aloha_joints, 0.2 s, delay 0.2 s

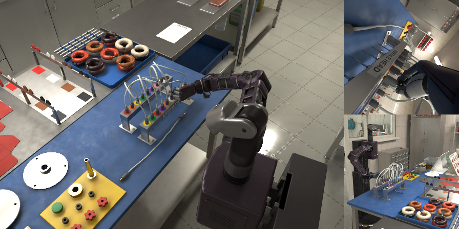R joints 35 87 -73 69 24 58 -28, 459 -485 141, 97 -3 -23, 4 100 1, 0, tips 11 38 104, 20 47 106, 4 42 105, -9 36 47, -18 35 43. Torso joints 743. Base. Camera 18 428 1077, 29 -62 -73, -90 -43 0
[0.604, 1.520, -1.269, 1.210, 0.413, 1.018, -0.486, 0.00, 0.011, 0.038, 0.104, 0.020, 0.047, 0.106, 0.004, 0.042, 0.105, -0.009, 0.036, 0.047, -0.018, 0.035, 0.043, 0.743, 0.000, 0.000, 0.000]

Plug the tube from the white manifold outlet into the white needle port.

[0.590, 1.467, -1.280, 1.130, 0.404, 1.049, -0.491, 0.00, 0.014, 0.054, 0.096, 0.017, 0.034, 0.101, 0.004, 0.035, 0.101, -0.009, 0.036, 0.047, -0.018, 0.034, 0.043, 0.742, 0.000, 0.000, 0.000]
